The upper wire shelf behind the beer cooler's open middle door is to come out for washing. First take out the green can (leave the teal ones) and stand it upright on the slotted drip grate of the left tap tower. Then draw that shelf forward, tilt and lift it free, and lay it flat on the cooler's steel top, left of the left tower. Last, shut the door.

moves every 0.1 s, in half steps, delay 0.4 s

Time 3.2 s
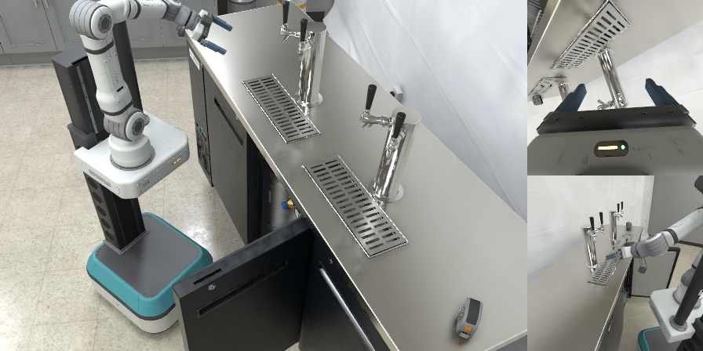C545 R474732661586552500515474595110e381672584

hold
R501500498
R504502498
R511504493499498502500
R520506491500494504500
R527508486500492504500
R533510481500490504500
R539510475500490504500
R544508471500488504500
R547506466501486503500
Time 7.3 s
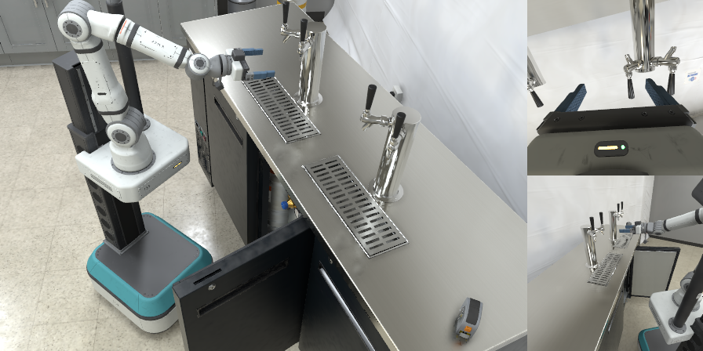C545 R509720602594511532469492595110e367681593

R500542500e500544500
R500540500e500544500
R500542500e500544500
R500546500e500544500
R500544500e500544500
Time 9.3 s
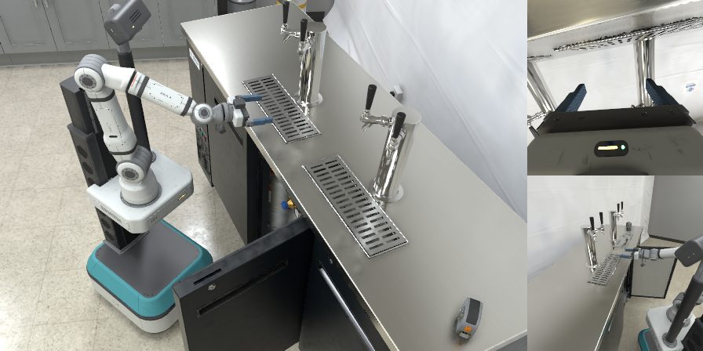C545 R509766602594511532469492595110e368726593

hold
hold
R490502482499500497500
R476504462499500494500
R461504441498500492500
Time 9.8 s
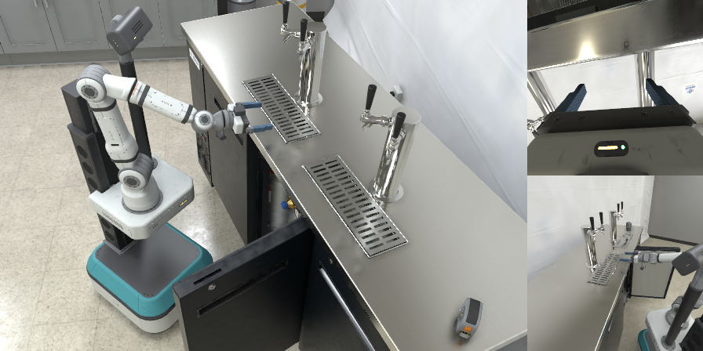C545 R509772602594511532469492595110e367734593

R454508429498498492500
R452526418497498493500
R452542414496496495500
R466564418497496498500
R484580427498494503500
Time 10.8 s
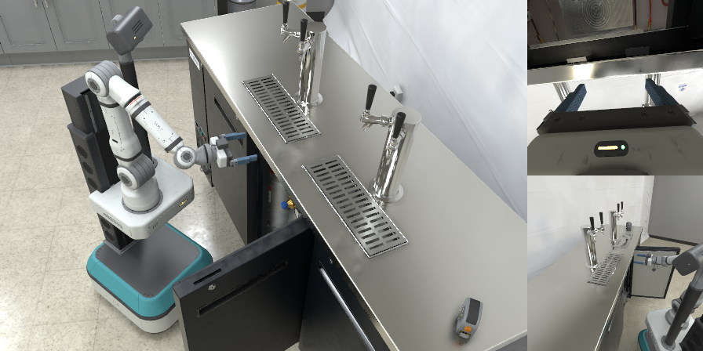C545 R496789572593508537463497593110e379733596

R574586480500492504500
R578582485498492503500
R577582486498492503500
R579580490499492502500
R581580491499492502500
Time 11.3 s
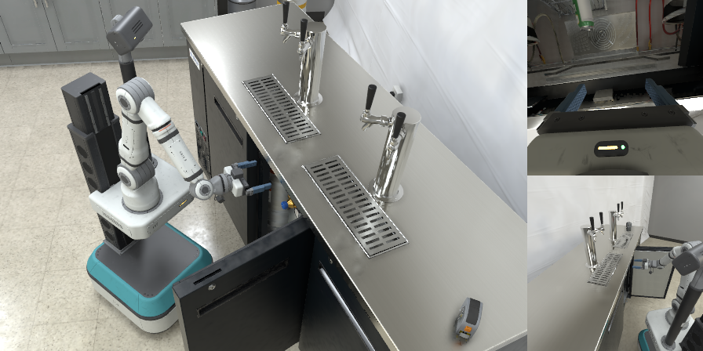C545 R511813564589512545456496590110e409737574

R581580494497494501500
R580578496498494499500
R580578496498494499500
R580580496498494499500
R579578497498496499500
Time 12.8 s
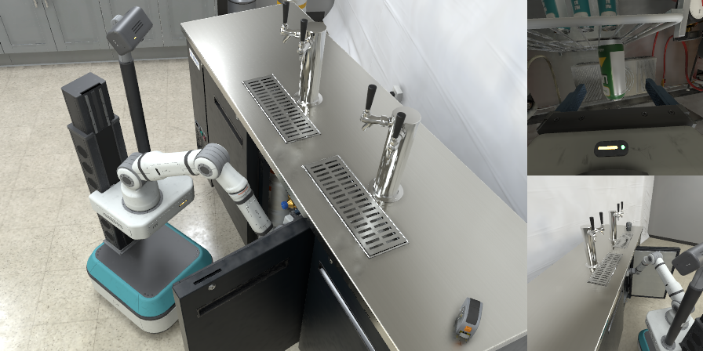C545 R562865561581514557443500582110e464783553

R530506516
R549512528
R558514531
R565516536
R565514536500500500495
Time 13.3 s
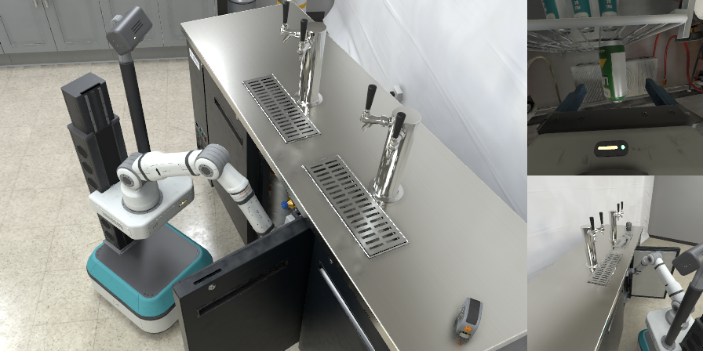C545 R565866563581514557443500582110e465785554

R561510535
R553506533
R539502524499502497495
R526500519500502500495
R515500509500500500495
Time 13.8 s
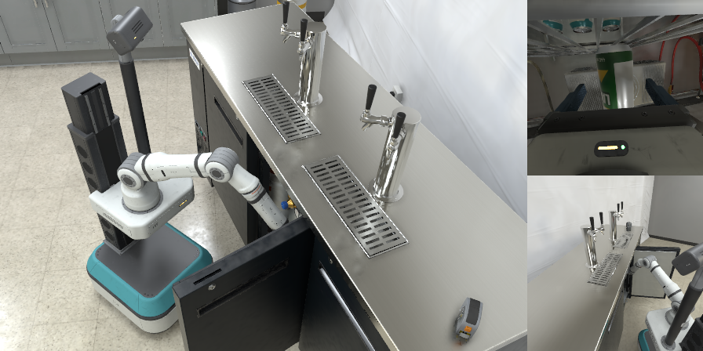C545 R581869572581514557442500582108e473794560

R505500503500500500495
R500502500500500500495
R500498500500500500495
R500498500500500500495
R500500500500500500495
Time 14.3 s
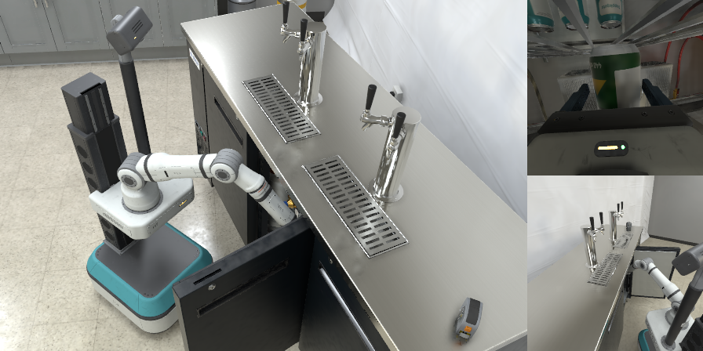C545 R587870576581514557443500582095e475798563

R498498499500500500495
R500500500500500500495
R500500500500500500495
R499500502500500500495
R500498500500500500495
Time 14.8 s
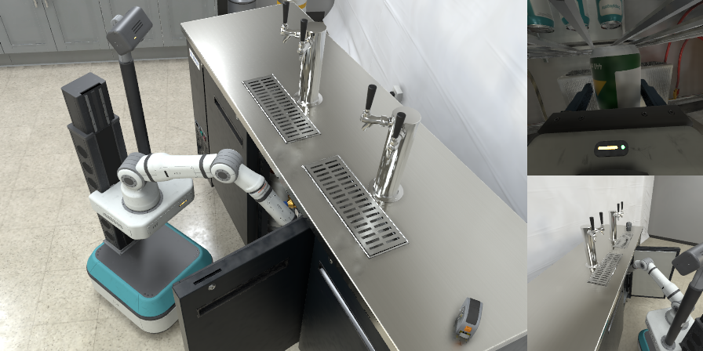C545 R587869576581514557443500582083e475798563

R500498500500500500495
R500500500500500500495
R498500499500500500495
R500500500500500500495
R500500500500500500494
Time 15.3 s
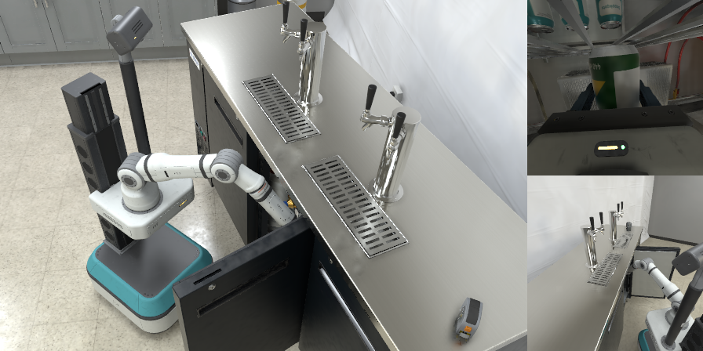C545 R587869576581514557443500582070e475798563

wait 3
R490482494
R479464485
R459446472
R442444461
R423444453
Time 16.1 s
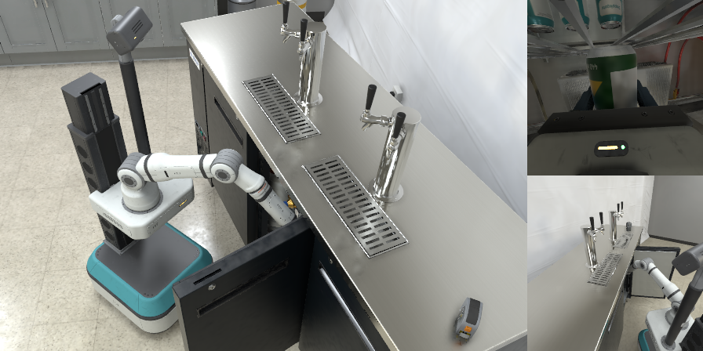C545 R587869576581514557443500582066e475797563

R414444449
R405446456
R403446463500498500500
R401444470
R402442472500496500500
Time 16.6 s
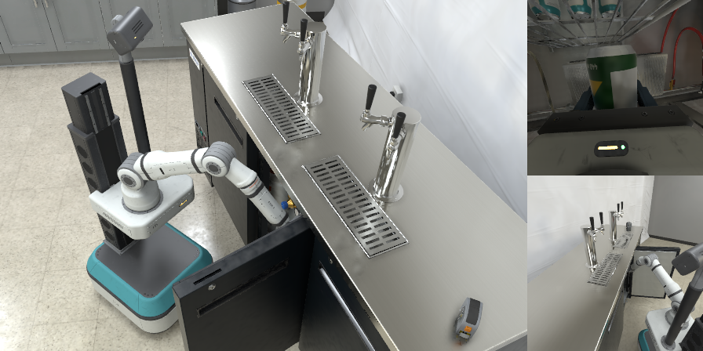C545 R573858567581514556443500582066e464781557

R399442477
R398442479
R397440484
R401440486501498498500
R402436491
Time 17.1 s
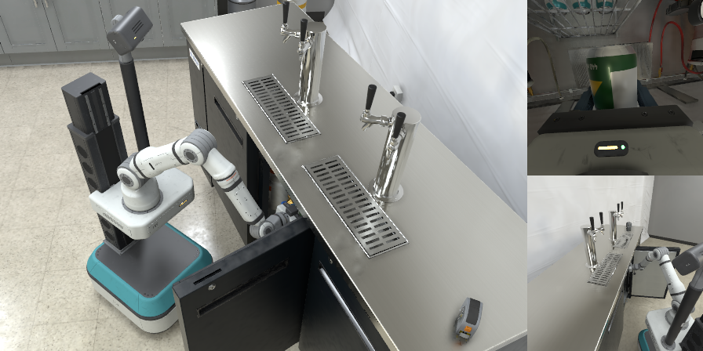C545 R549844557581514557442500581066e448763554

R403432494
R407426499
R414420503
R425412510
R435404518
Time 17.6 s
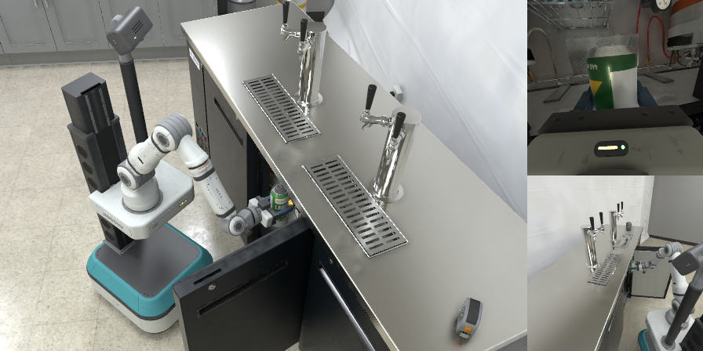C545 R523830553580514558441500581066e427748557

R446398526
R458394530
R470392538
R478392543
R487394551
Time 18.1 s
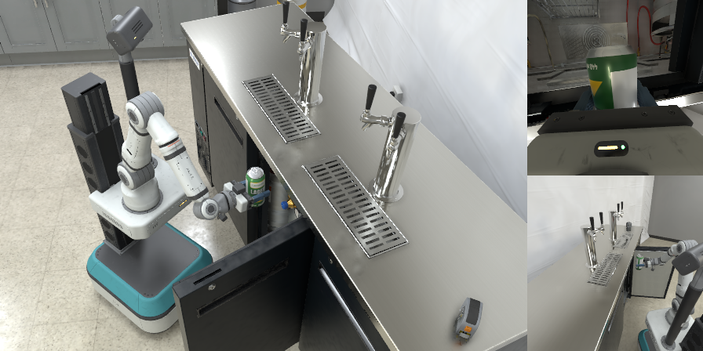C545 R503808555580514558441500581066e406736571

R496398556
R509402562
R519410568500498500500
R533422577500496500500
R546438582
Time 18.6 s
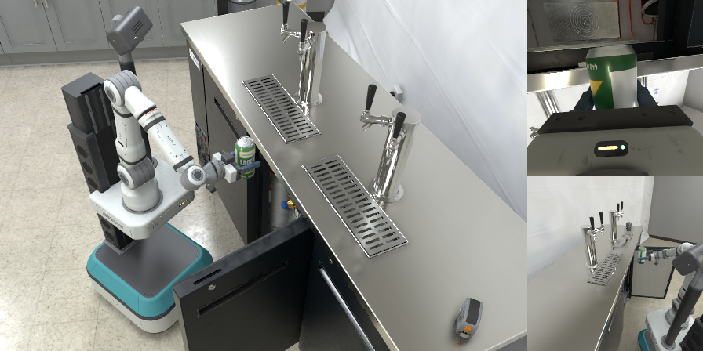C545 R497782566580514558441500581066e387732590

R558456585501496498500
R562470586
R559482579500498500500
R551492569498498499500
R539496550
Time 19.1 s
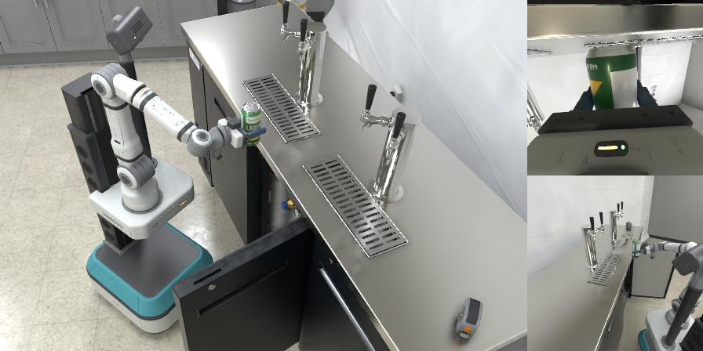C545 R505762586579514560440500580066e380733594

R527500533500498500500
R514500516
hold
hold
R498498499
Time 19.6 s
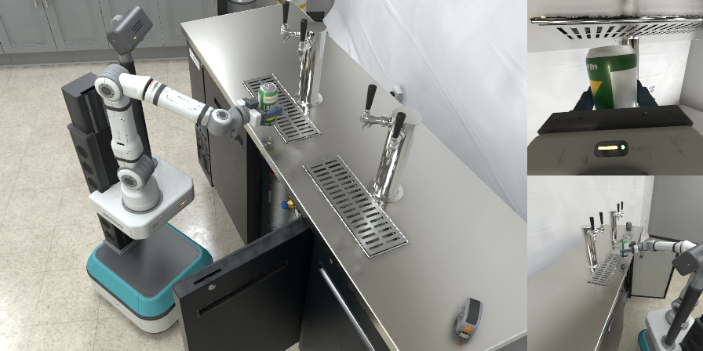C545 R517759603578514561438500579066e384732592

R502500501
R513502510
R524504522
R540508534
R548510544
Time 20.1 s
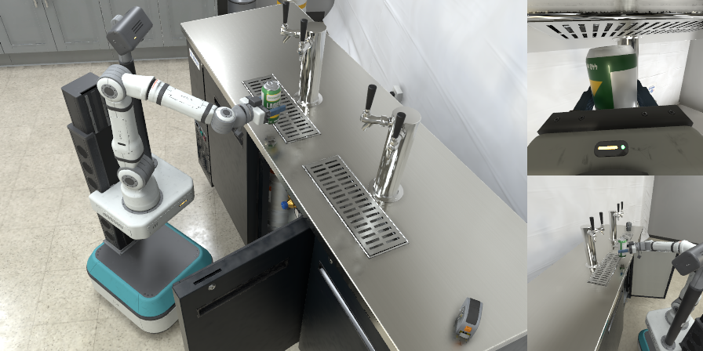C545 R519759604577514562438500578066e385732591

R557512549
R555512548
R546520540
R534528528
R518528516
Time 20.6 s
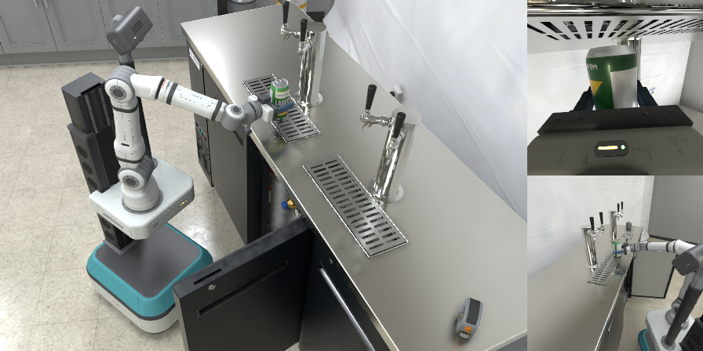C545 R529761613577514562438500578066e394733590

R506526506500500500534
R498514499
R498508499
hold
hold
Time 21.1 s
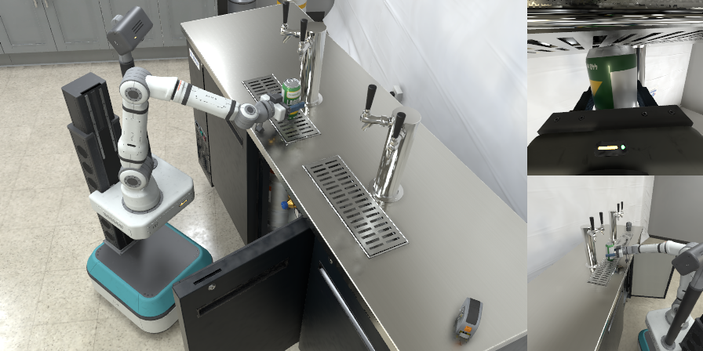C545 R537768620577514562438500578066e402734590

hold
hold
hold
hold
hold
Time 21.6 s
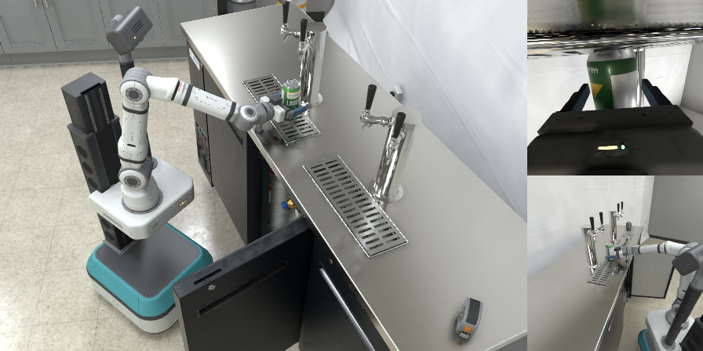C545 R537769620577514562438500578100e403734590

R484496488
R465492473
R445484456
R434482450500500500494
R429482444502502501500
R426484438507502504500
R425486428519508512494
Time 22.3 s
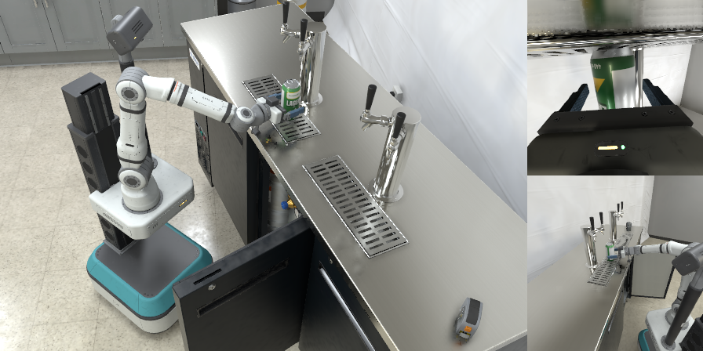C545 R530767615577514562438500578100e397733590

R424490418534514521500
R426494414546518528494
R433502414556522535500
R446512417560524537494
R453518424561524538500
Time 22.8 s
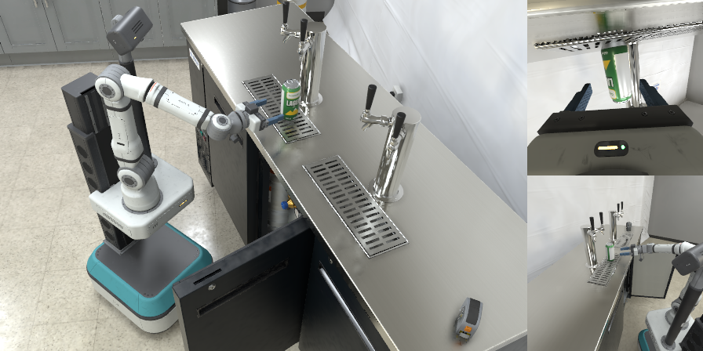C545 R511764598580512559443485581087e380732593

R464530429562522536494
R472538435564520537500
R484550443564520537494
R490554447564518537500
R496560453562516536494
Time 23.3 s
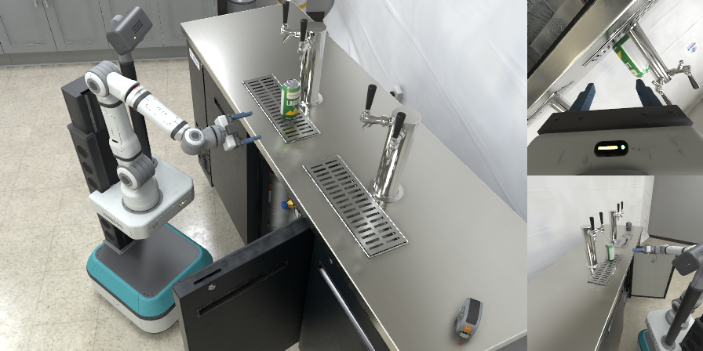C545 R498767577587511549471432567069e374733599

R501564453562516536500
R505568458564516537494
R506568459564516537500
R510570464563514534494
R512570465563514534500
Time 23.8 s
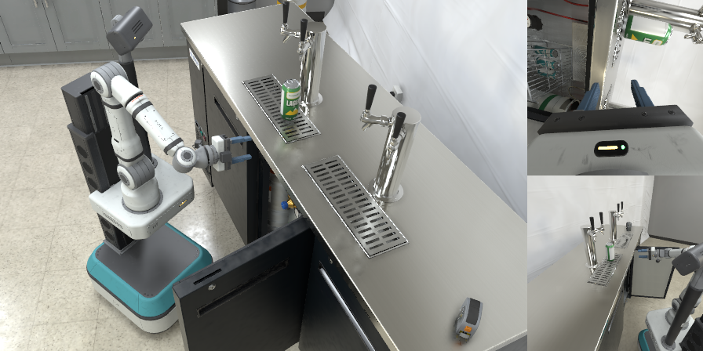C545 R495781564589515542507402521057e381733595

R517572468565514536500
R521572470564516537500
R526572474562514536500
R529572476563514534500
R534572479563514534500
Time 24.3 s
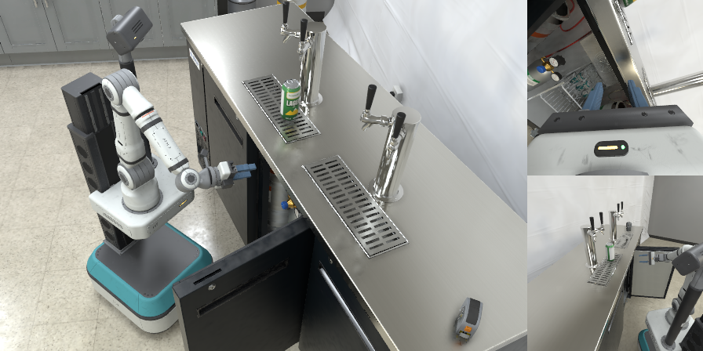C545 R498799555589520541536414463045e393733584

R537572483565514536500
R540572485565514536500
R543572484565514536500
R544572485563514534500
R545572488563516534500
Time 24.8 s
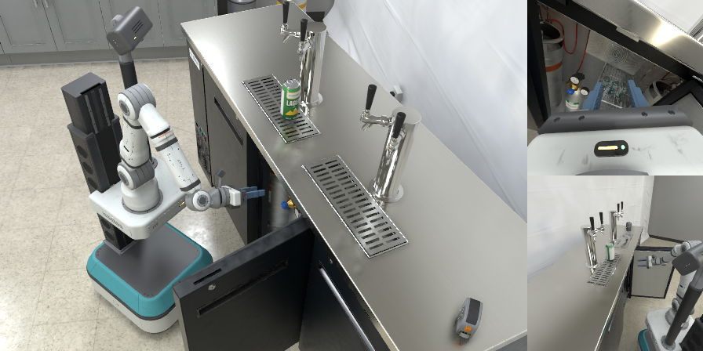C545 R506818549587525543549463421045e408738569

R545574488562516536500
R545572488562516536500
R546574486565516536500
R548574487565516536500
R549574486563518534500
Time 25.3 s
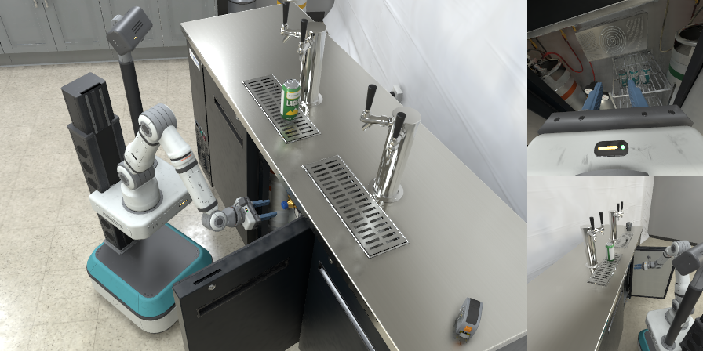C545 R518837545584527547540527412045e426748556

R549572486563518534500
R550574484564518533500
R550574479563516532500
R549566478557516530500
R543556480548514525500
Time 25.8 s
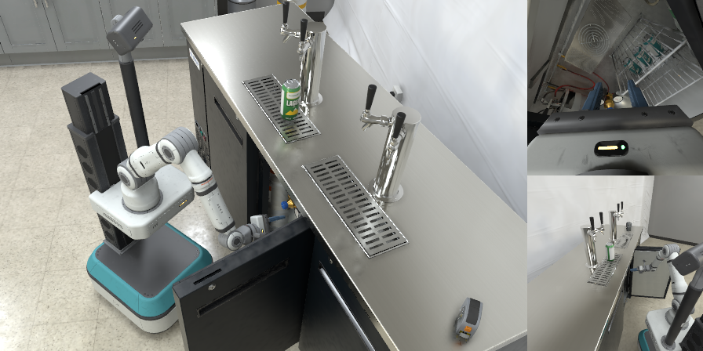C545 R530856542583526550511579440045e442764545

R534542483535510519500
R523530486525506513500
R510514492515504507500
hold
hold
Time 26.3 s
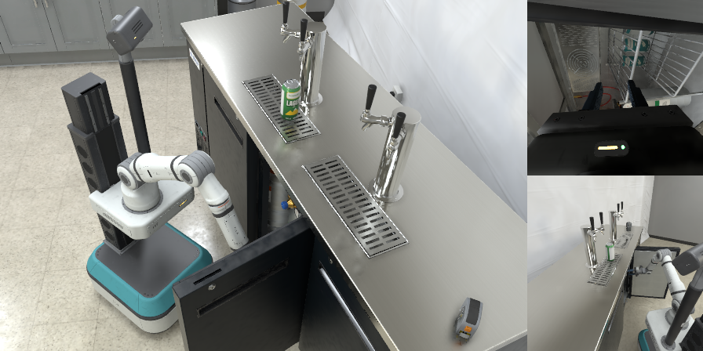C545 R542872537583523551484597482045e453781538

R500498500
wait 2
R509510508501500494500
R519522514506500487500
R529536522511500483500
R534540525513500480500
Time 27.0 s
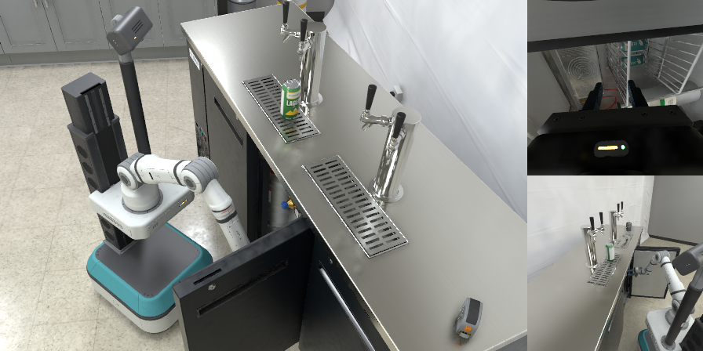C545 R543874536583522551481597488045e454783537

R543540533513502480500
R552534534511502483500
R557522537506500490500
R558512536503500495493
R556504535
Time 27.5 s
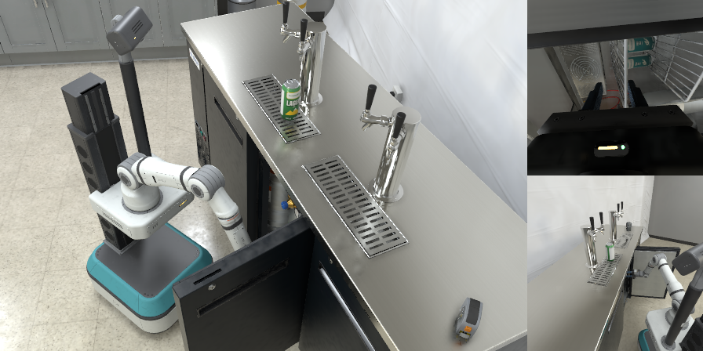C545 R550881541585508552494600496045e463798537

R553502533500500500460
R544502527500500500462
R532500520
R517500511
hold
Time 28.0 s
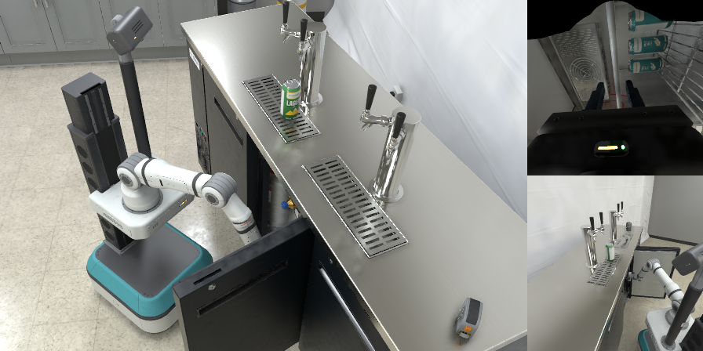C545 R564885550585500552500600500034e471808545

hold
hold
hold
hold
hold
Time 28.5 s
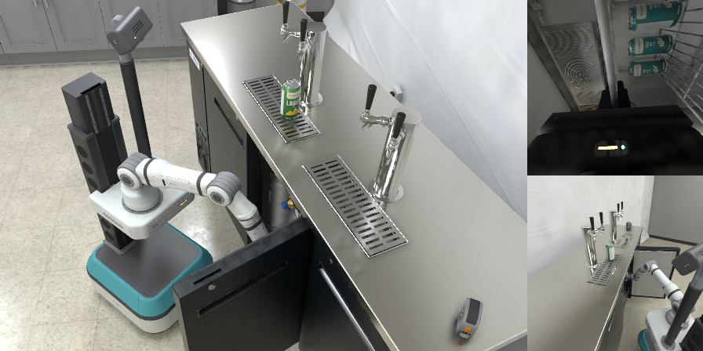C545 R570886554585500553500600500008e472810547

R498494499
hold
R497494501
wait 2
R500496500501500498500
R492494497
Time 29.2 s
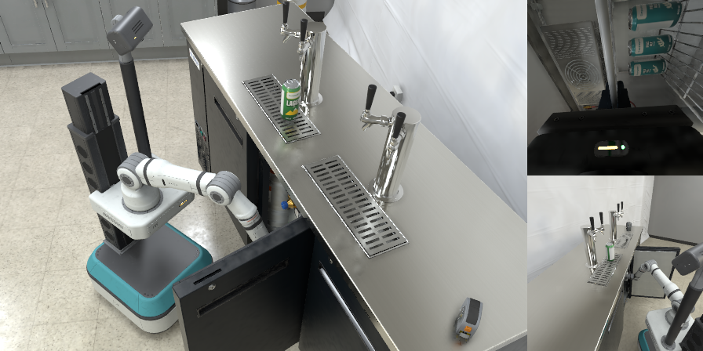C545 R570886554585501553499600499008e472809547

R479488492502500497500
R471474489501502498500
R477454491499502502500
R483436504497504505500
R484424518499506506500
R477424530499508506500
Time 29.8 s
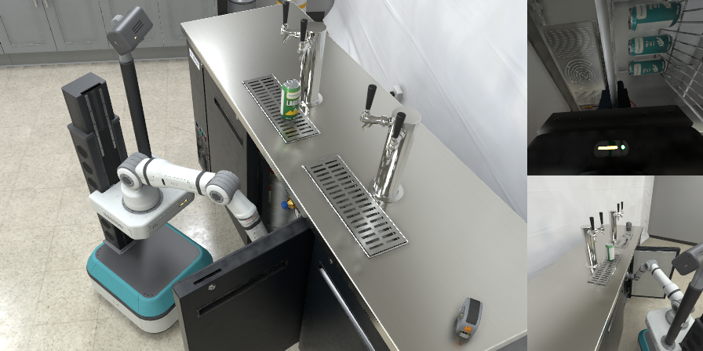C545 R567885553585501553499600499008e471805546

R467430538497510508500
R452436539495510511500
R440430533494512517500
R426426520495512516500
R418424508497512512500
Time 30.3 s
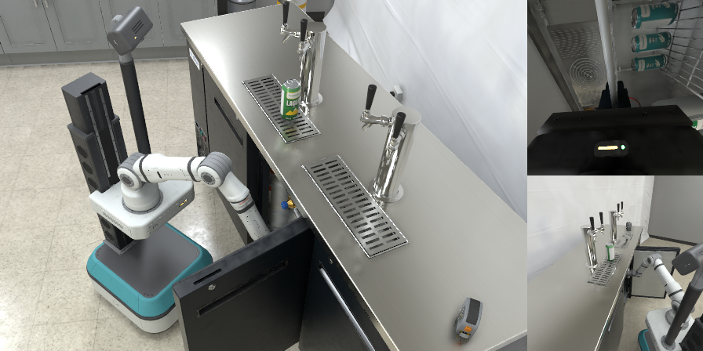C545 R561870556587515547486599495008e463781553

R415424501500508504500
R412422497500504500500
R412424495
R409428491
R407432487503498488500
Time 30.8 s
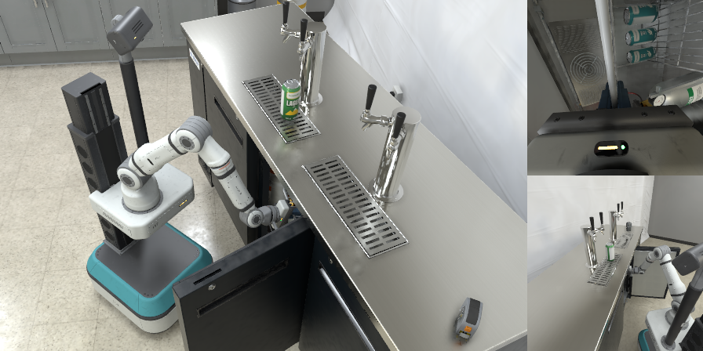C545 R543854561587536534465593492008e442754564

R403436485503496488500
R401440481503496488500
R400444476502496489500
R400446471501496487500
R401450470501496487500
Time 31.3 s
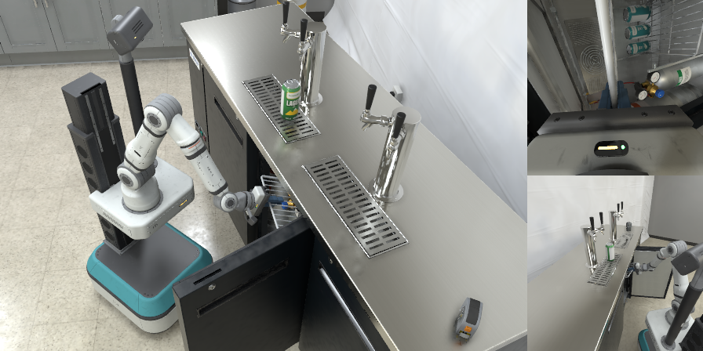C545 R520837559587536534464593492008e419741569

R400452468504498486500
R398452467503498488500
R398452467503498488500
R398452467503500488500
R398454467503500488500
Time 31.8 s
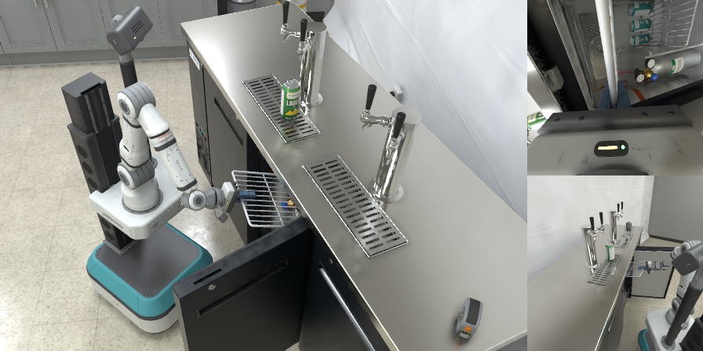C545 R494824553586533539468594491008e400735575

R398454467503502488500
R400452468503504488500
R400452468503506488500
R398452467503506488500
R399450466503508488500
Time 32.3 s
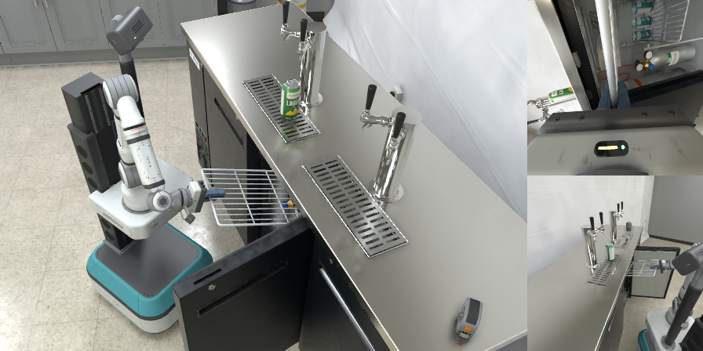C545 R467814545587528541473596492008e389733583

R408450467504508486500
R423450469502508485500
R441458473502508485500
R457466478503508488500
R472476488
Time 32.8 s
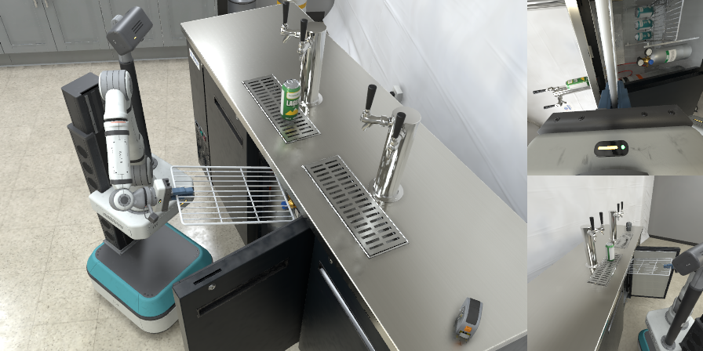C545 R441803537590524537477597494008e385732589

hold
hold
R501496498502500489500
hold
R498496499502500489500
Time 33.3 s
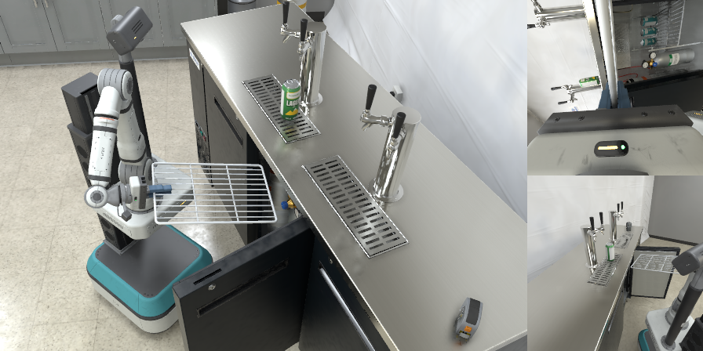C545 R429795532593519532481598496008e385732590

R497496501501500491500
hold
R500494500501500491500
hold
hold
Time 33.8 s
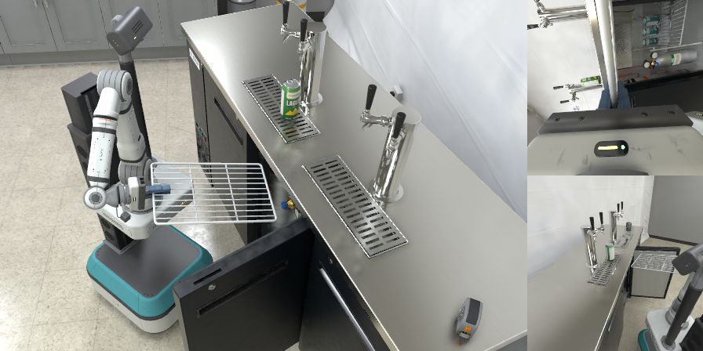C545 R429795532593517532483598497008e385732588

R488482493502504489500
R478464482502508485500
R483440471503512476500
R500426469503514469500
R533414481504512463500
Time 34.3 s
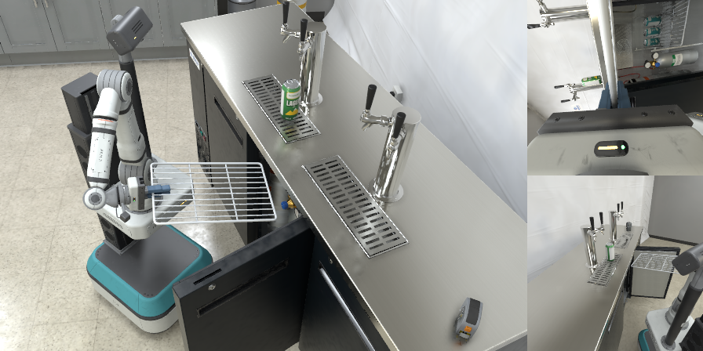C545 R429795531593516532484599497008e385732588

R562412498504506460500
R581416522505498458500
R586424536503492457500
R582428550504488460500
R579432558504484460500
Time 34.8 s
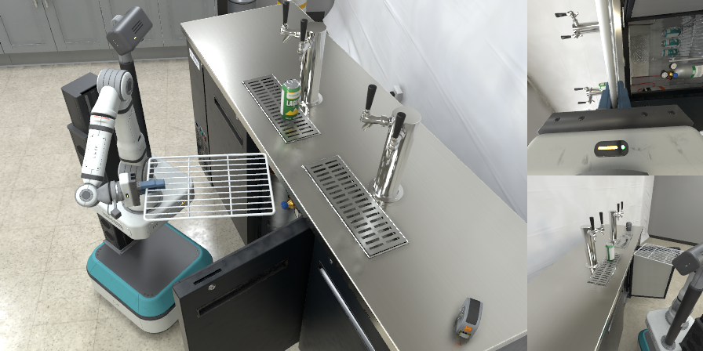C545 R431778525598495521505600501008e385732592

R574434567505482461500
R569438571505482461500
R562440578506482464500
R554440588506480464500
R545442594507478466500
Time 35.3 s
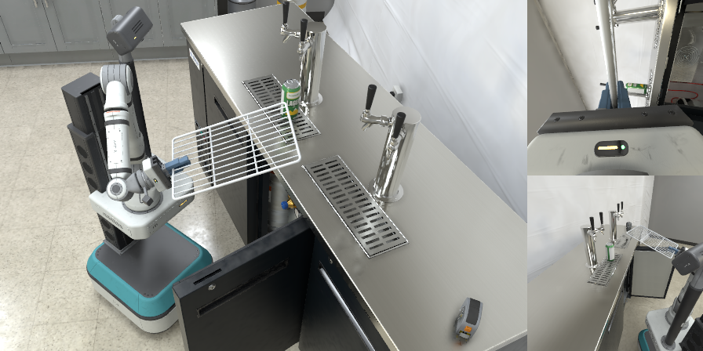C545 R452760537588462528538592506008e384733597

R538448601507480469500
R531452606508482476500
R529456609505482480500
R523458611504480482500
R522462612505482484500
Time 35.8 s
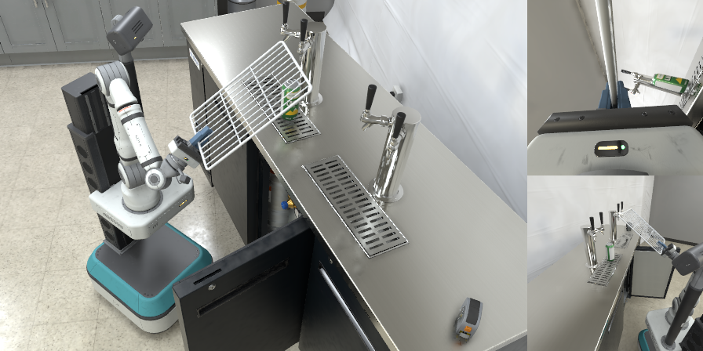C545 R466745558568437538561577520008e379733599

R516464615504484486500
R506464619503484488500
R498466617502484489500
R488466615503486492500
R475464616501486491500
